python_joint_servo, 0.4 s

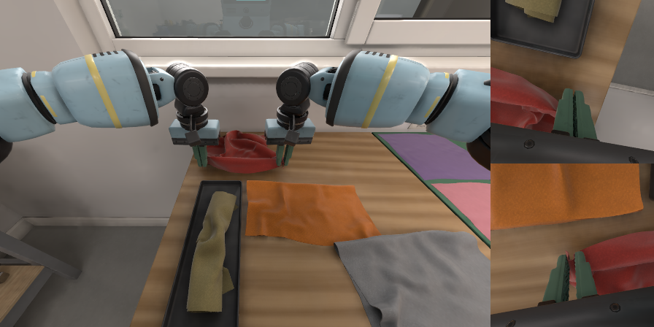R joints 141 20 -102 77 104 -85 52, 610 -107 833, 1 1 -100, -4 100 1, 10. L joints 142 22 -104 77 105 -86 52, 609 121 832, 0 1 -100, 2 100 1, 2. Torso joints 244. Base. Head 0 42. Camera 246 0 1150, 74 0 -67, 0 -100 0
right.servo_j([2.462, 0.356, -1.787, 1.337, 1.823, -1.492, 0.906])
right.gripper.move(0.010)
left.servo_j([2.478, 0.378, -1.817, 1.351, 1.837, -1.496, 0.915])
left.gripper.move(0.002)
torso.move(0.244)
base.move(0.000, 0.000, 0.000)
head.move(-0.002, 0.733)

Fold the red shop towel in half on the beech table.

right.servo_j([2.438, 0.356, -1.793, 1.344, 1.805, -1.472, 0.913])
right.gripper.move(0.005)
left.servo_j([2.455, 0.395, -1.824, 1.363, 1.817, -1.475, 0.923])
left.gripper.move(0.000)
